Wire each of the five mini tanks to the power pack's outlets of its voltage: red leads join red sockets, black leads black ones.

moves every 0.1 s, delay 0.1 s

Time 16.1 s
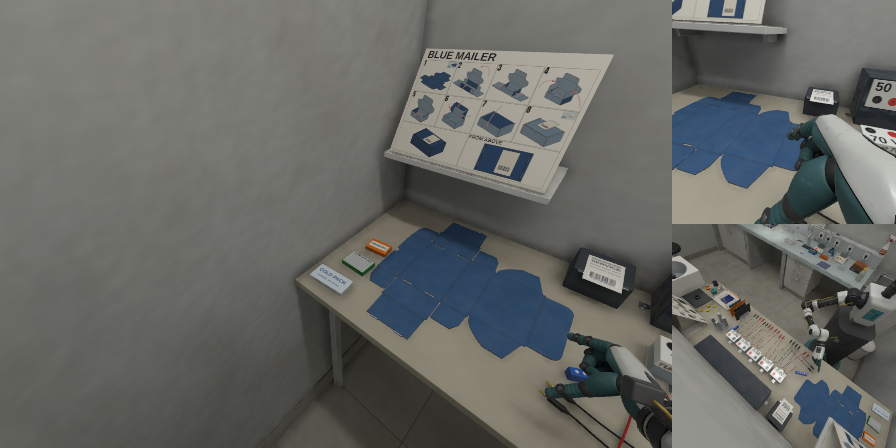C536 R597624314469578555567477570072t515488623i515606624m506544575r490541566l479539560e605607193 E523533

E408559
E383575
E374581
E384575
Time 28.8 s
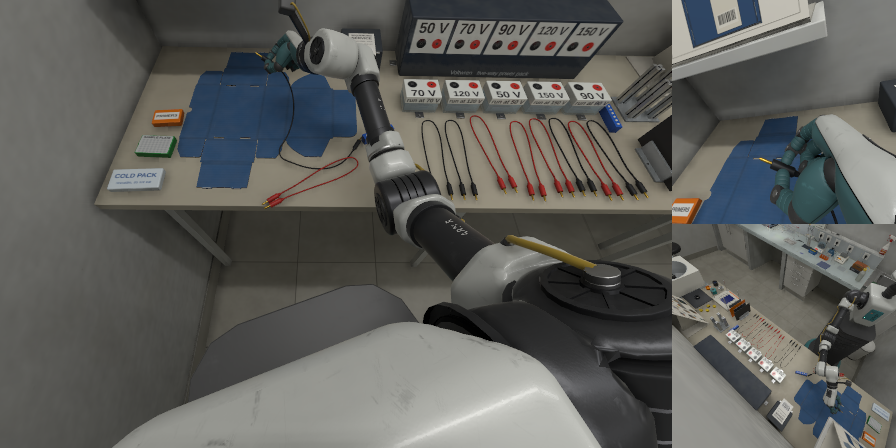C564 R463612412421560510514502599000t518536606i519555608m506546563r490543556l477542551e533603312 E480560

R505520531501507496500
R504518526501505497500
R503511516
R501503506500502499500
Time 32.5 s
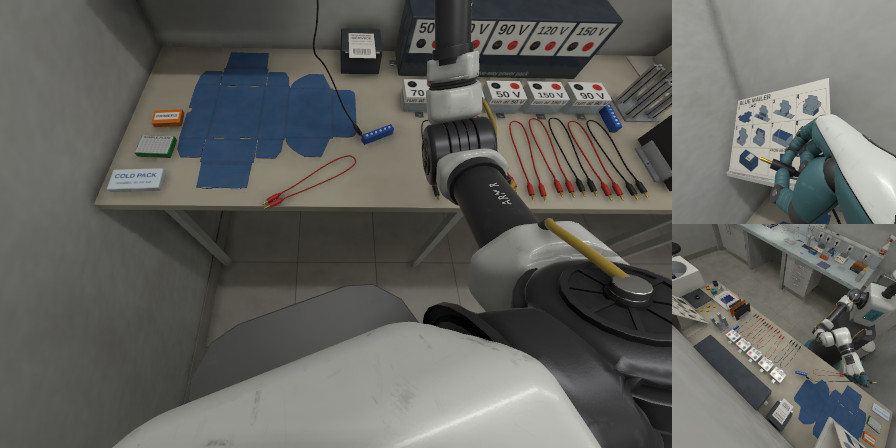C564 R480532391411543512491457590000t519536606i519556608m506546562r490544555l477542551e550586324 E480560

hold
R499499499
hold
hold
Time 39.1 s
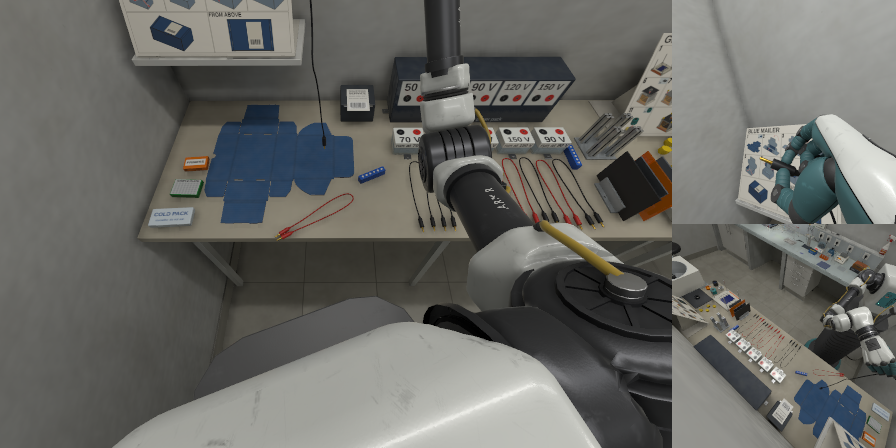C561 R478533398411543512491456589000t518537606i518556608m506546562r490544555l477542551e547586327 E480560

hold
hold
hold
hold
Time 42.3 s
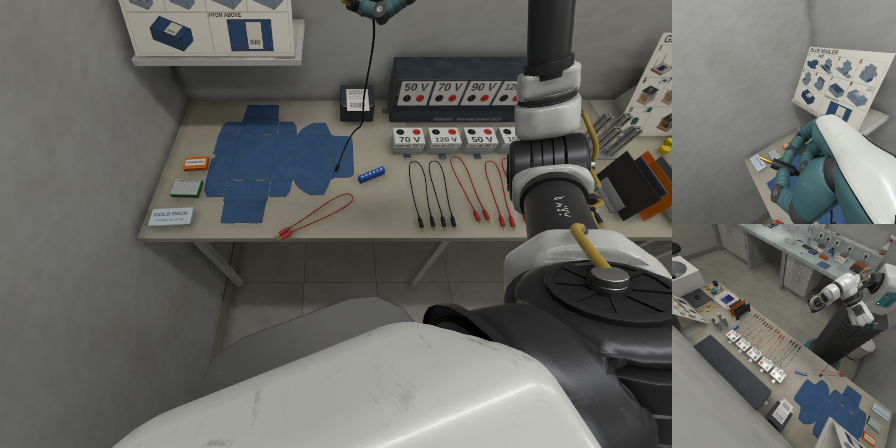C561 R508545347440568458436490576000t518537606i519557608m506546562r490544555l477542551e578582320 E480560

R513503479500495493500t503522486i508472473l501500500
R510502482501497493500t502518489i506475477m500500498r500501499l500500499
R508502485502498494500t501514493i505478481m500501498r500501498l500501498
R506501488503499495500t501510496i505481485l500500499
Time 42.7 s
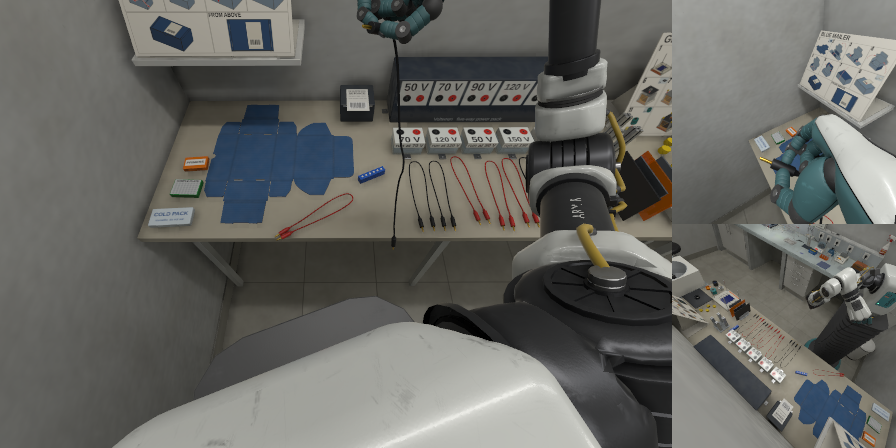C561 R513547340449573455431496572000t518537606i519556608m506546561r490544555l477542550e584580317 E480560

R504500491503500496500t501510496i504482486m500500501r499500500l501500500
R502500494502500497500
Rt501513494m500499502r500500501l501499501
hold
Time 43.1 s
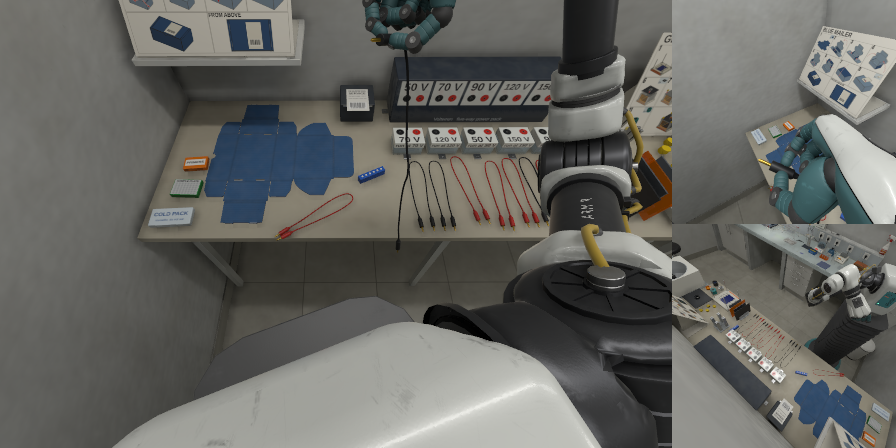C561 R515548337452577457431497572001t518534607i519554607m506546561r489544555l478543550e587578316 E480560

hold
hold
hold
R498497499
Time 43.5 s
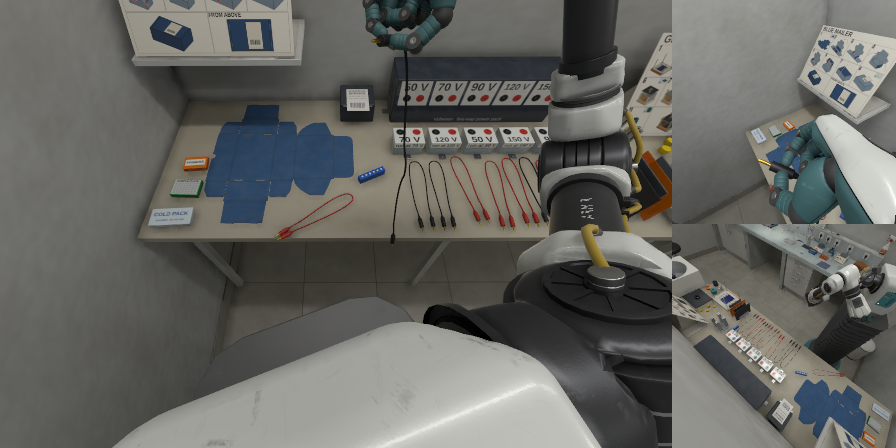C561 R515548337453577457431498572001t518534607i519554607m506545562r490544555l478542550e587578316 E480560

hold
hold
hold
hold
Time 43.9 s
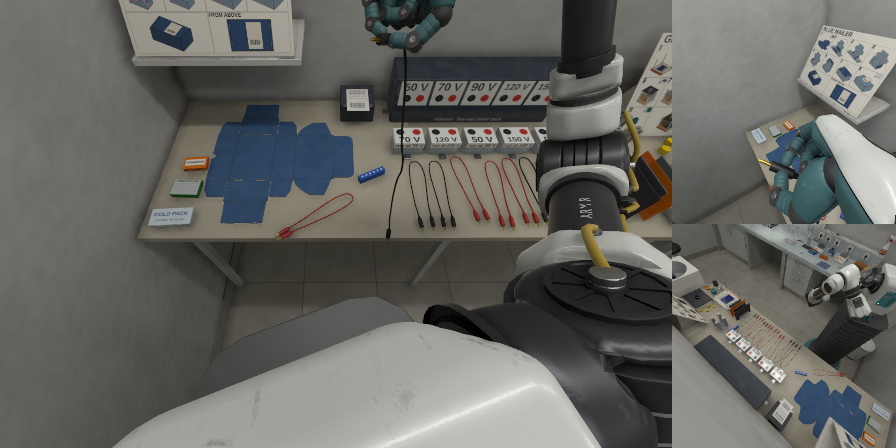C561 R515547337453577457431498572001t518534607i519554607m506545562r490544555l478542550e587578316 E480560

hold
hold
hold
hold
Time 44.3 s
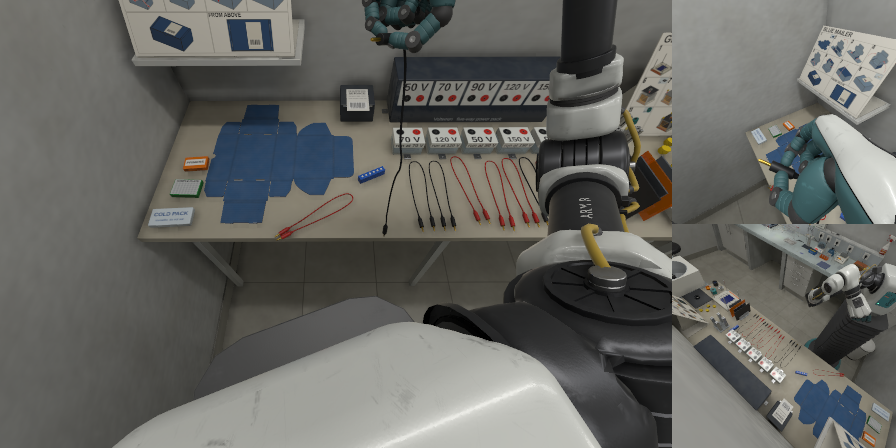C561 R515547337453577457431497572001t518534607i519554607m506545562r490544555l478542550e587578316 E480560

Rt501514493i504484487r500499500
hold
hold
hold
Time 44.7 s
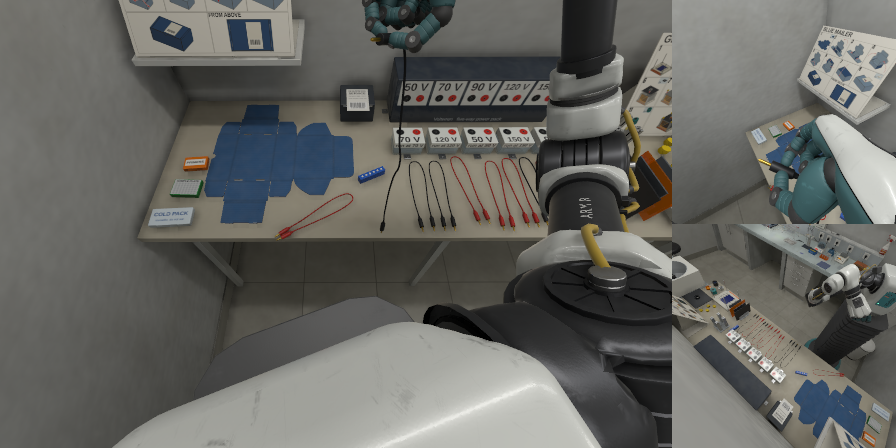C561 R515547337453577457431498572001t518534607i519554607m506545562r490543555l478542550e587578316 E480560

hold
hold
hold
hold
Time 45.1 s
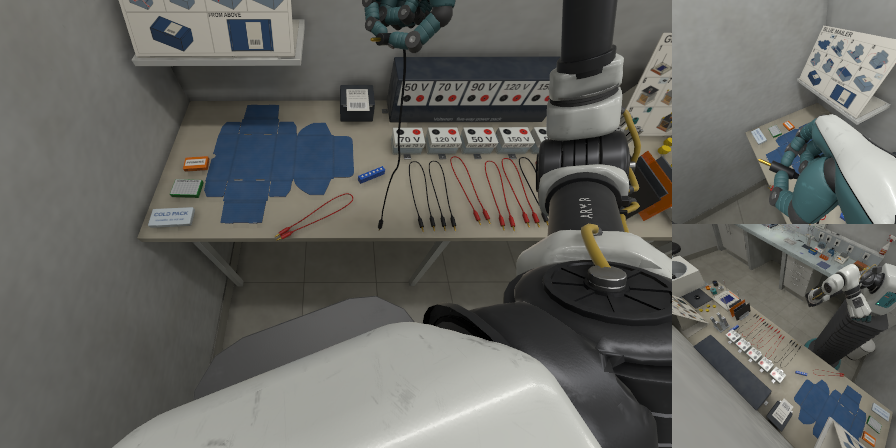C561 R515547337453577457431498572001t518534607i519554607m506545562r490543555l478542550e587578316 E480560

hold
hold
hold
hold
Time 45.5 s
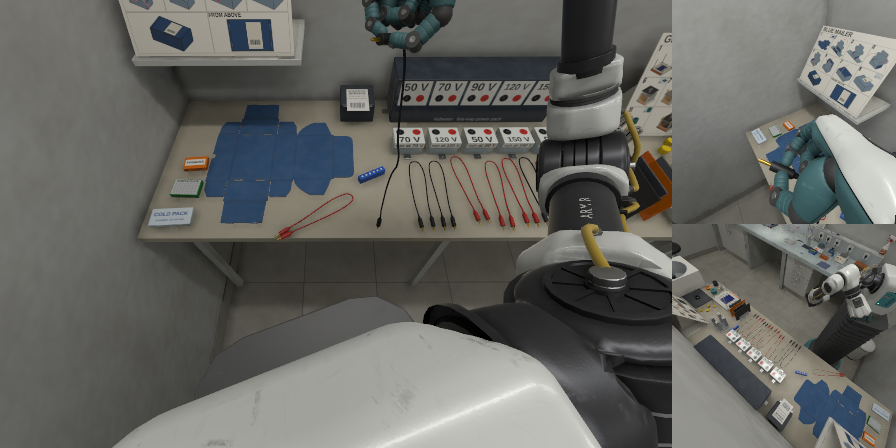C561 R515547337453577457431498572001t518534607i519554607m506545562r490543555l478542550e587578316 E480560

hold
hold
Ri504485488
hold
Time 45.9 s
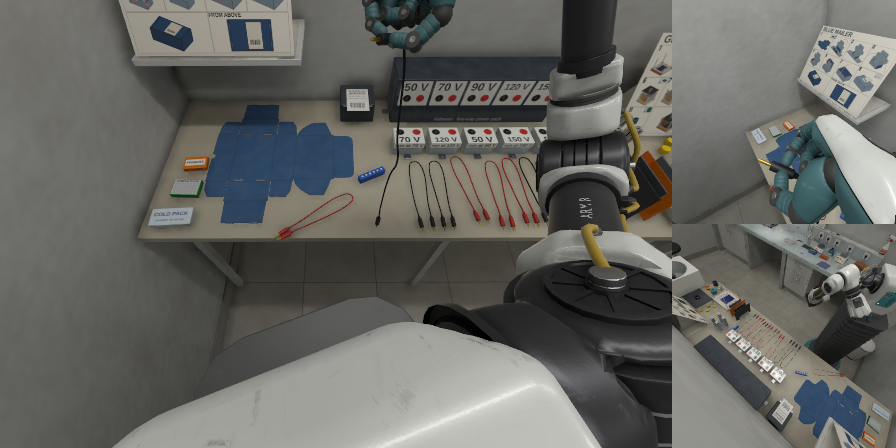C561 R515547337453577457431498572001t518534607i519554607m506545562r490543555l478542550e587578316 E480560

hold
hold
hold
hold
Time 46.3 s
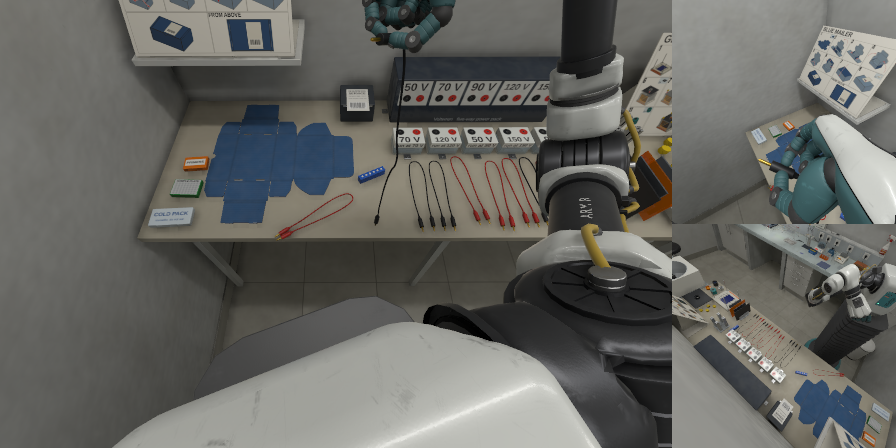C561 R515547337453577457431498572001t518534607i519554607m506545562r490543555l478542550e587578316 E480560

hold
hold
hold
hold
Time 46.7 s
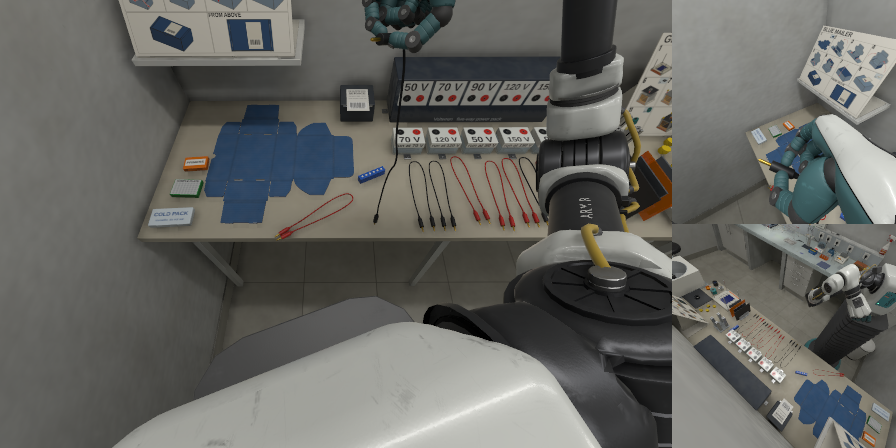C561 R515547337453577457431498572001t518534607i519554607m506545562r490543555l478542550e587578316 E480560

hold
hold
hold
hold
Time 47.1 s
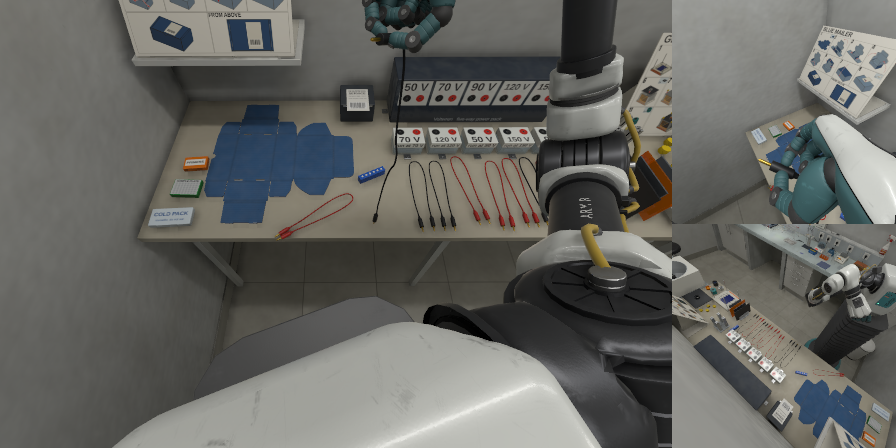C561 R515547337453577457431498572001t518534607i519554607m506545562r490543555l478542550e587578316 E480560

hold
hold
hold
hold
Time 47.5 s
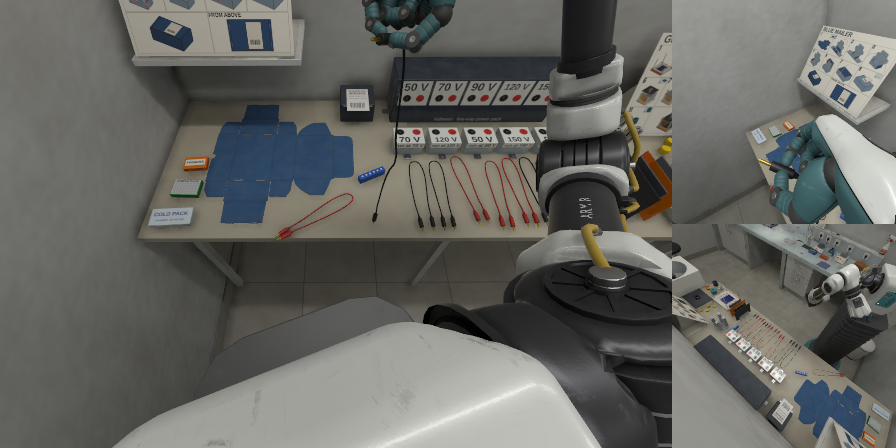C561 R515547337453577457431498572001t518534607i519554607m506545562r490543555l478542550e587578316 E480560

hold
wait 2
R499510500497501498500
R499523501494501497500
R498537504491503496500
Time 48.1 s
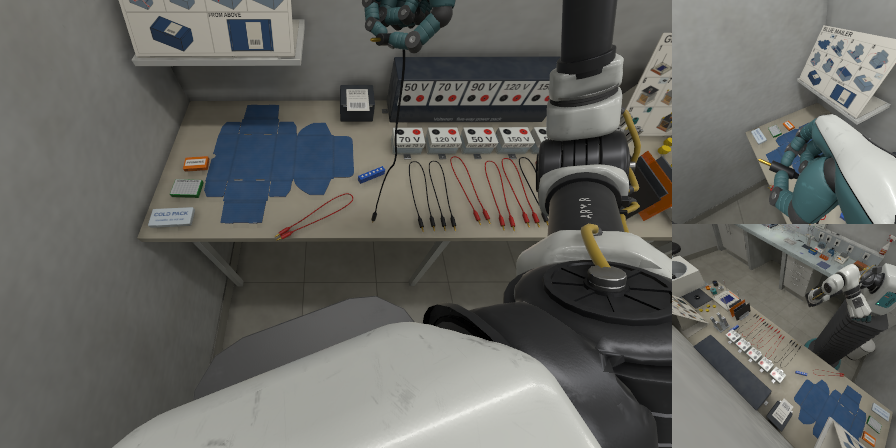C561 R515550337453576456431500572001t518534607i519554607m506545562r490543555l478542550e587580315 E480560

R498544507490505495500
R498547512491508495500
R497546516492509496500
R497544520493511497500t501518490i504482487
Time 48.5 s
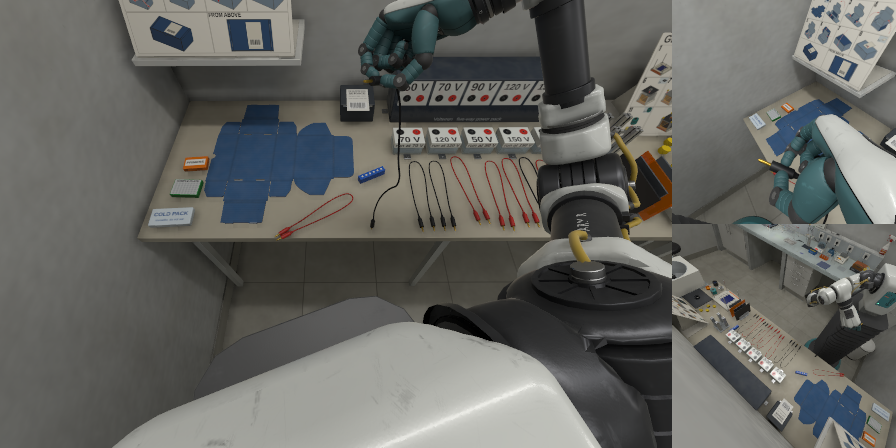C561 R515566341454573450437513576001t518534607i519554607m506545562r490543555l478542550e590587309 E480560

R497542523494512498500t501514492i504485489
R498539527495513499500t501516491i504484487
R498537531495513500500
R499534535494513502500
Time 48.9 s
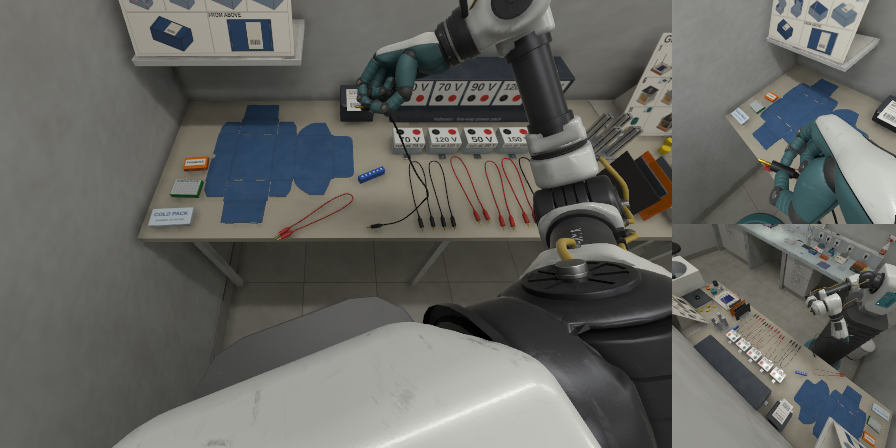C561 R514582350448570451449520584000t518535607i519555608m506545562r490543555l478542550e590593304 E480560

R498531537492514504500t501515492
R499527537490513506500t501517490i504482486
R499522535490512507500t502520488i505480483
R499512523493508505500t503523485i506478480
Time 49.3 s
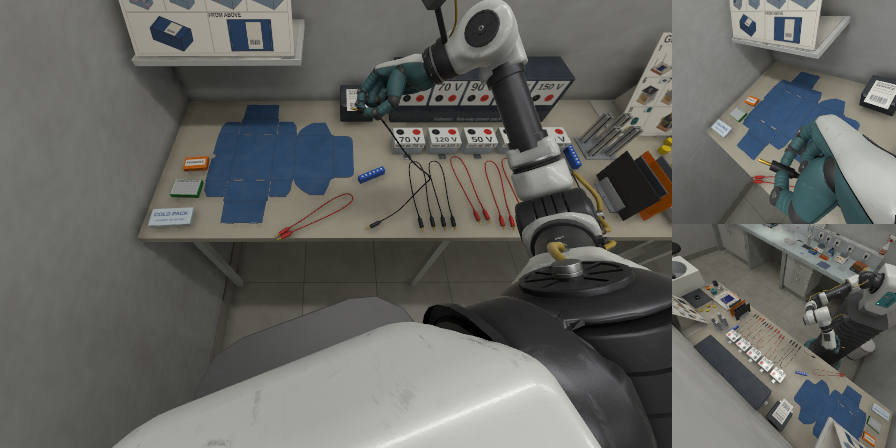C561 R513593362437562453461527588000t518535607i519555608m506545562r490543555l478542550e585597304 E480560

Rt503526482i506476477
R499498500t503523485i506478480
Rt502519489i505480484m500500499r500501499l500501500
Rt501515492i504483487
